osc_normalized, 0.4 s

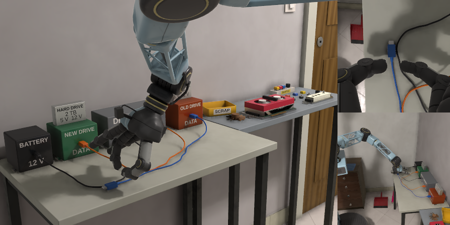R 742 163 818, 28 44 -85, 93 -35 12, 23, tips 0 -24 157, 30 124 157, 0 22 160, -30 125 157. Camera 56 865 1242, 58 -77 -27, -80 -60 -2

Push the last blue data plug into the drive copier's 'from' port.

[0.026, 0.054, -0.117, -0.017, -0.011, 0.083, 0.70, 0.000, 0.000, 0.000, 0.000, 0.000, 0.000, 0.000, 0.000, 0.000, 0.000, 0.000, 0.000]
